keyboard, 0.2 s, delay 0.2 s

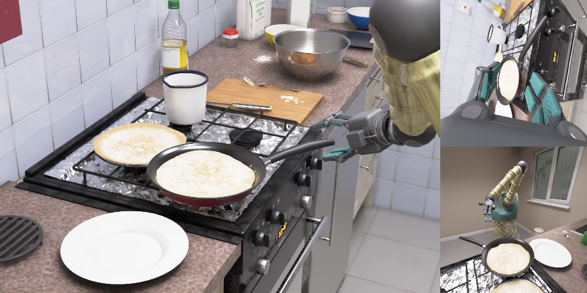R 245 699 1437, -60 46 65, 37 88 -28, 60. Camera 904, 0 45 89, 100 -1 0

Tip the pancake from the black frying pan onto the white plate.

> a1 f9 w17 i6 q2 j3
